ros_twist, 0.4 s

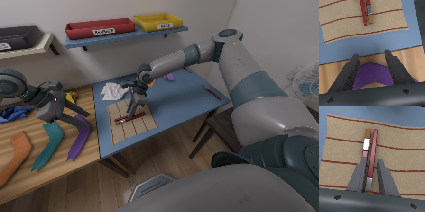R 530 -12 37, 0 46 -89, 100 0 0, 24. L 519 184 100, 0 -34 -94, -100 0 0, 59. Base. Head -23 49. Camera 127 -29 529, 60 -25 -76, -38 -92 0

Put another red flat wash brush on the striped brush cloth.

right_twist: {linear: {x: 0.004, y: -0.032, z: 0.091}, angular: {x: 0.00, y: 0.01, z: 0.00}}
right_gripper: {position: 0.030}
left_twist: {linear: {x: 0.000, y: 0.000, z: 0.000}, angular: {x: 0.00, y: 0.00, z: 0.00}}
left_gripper: {position: 0.059}
cmd_vel: {linear: {x: 0.000, y: 0.000}, angular: {z: 0.000}}
head: {pan: 0.00, tilt: 0.00}
